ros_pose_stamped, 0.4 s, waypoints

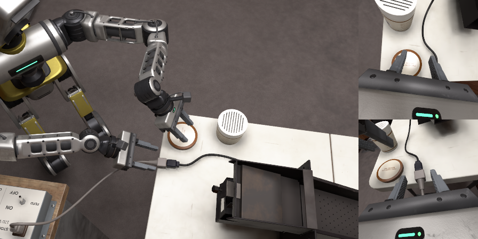R 598 168 49, 59 66 -46, 75 -67 0, 58. L 600 300 94, 52 31 -80, 59 -81 6, 55. Camera 938 -17 1041, -36 30 -88, 60 80 3
right_pose: {position: {x: 0.5978, y: 0.1675, z: 0.0493}, orientation: {x: -0.781, y: -0.349, z: -0.472, w: 0.212}}
right_gripper: {position: 0.0584}
left_pose: {position: {x: 0.5999, y: 0.3002, z: 0.0941}, orientation: {x: -0.898, y: -0.302, z: -0.312, w: 0.069}}
left_gripper: {position: 0.0546}

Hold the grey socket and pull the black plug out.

right_pose: {position: {x: 0.5978, y: 0.1677, z: 0.0497}, orientation: {x: -0.781, y: -0.349, z: -0.472, w: 0.212}}
left_pose: {position: {x: 0.6129, y: 0.2282, z: 0.0922}, orientation: {x: -0.909, y: -0.392, z: -0.130, w: 0.049}}
left_gripper: {position: 0.0453}
